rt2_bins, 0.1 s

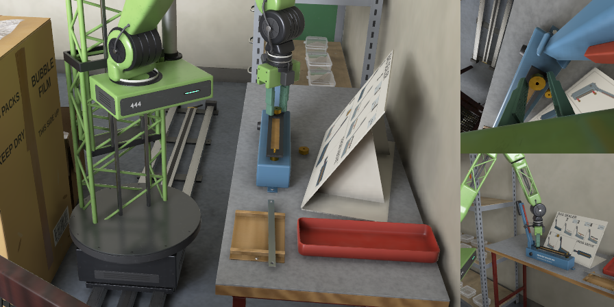R 619 141 86, 0 0 -100, -5 100 0, 36. Base. Camera 1802 -841 757, -72 51 -46, 57 82 2

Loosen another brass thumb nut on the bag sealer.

0 128 128 128 128 128 127 218 128 128 128
